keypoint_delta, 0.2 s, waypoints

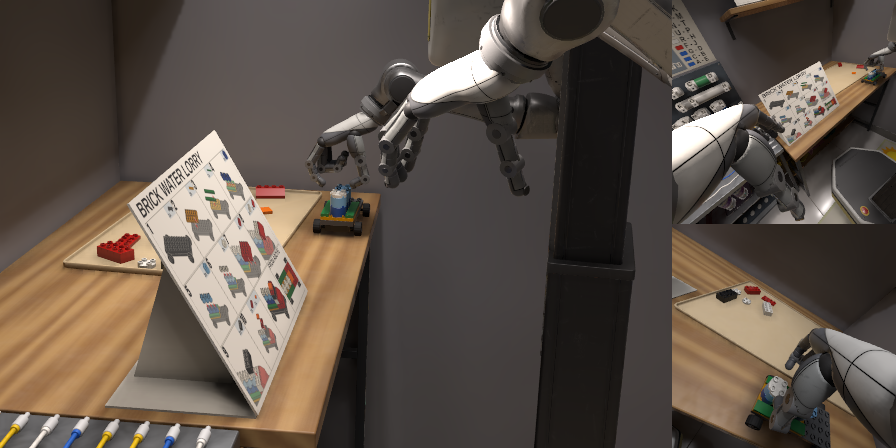R 12 481 1791, -2 99 -11, -99 -1 16, 28, tips 15 20 122, 16 81 124, 7 47 78, -11 43 70. L 128 233 929, 15 94 30, 90 0 -44, 104, tips 9 10 133, 25 -112 135, 6 -113 135, -11 -113 131. Base. Camera 578, 1 30 95, 100 -2 0

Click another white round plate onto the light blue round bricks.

R474486483506502509495501502t499497501i499503501m500500502r500500501 L500500500i500500500 B500500500
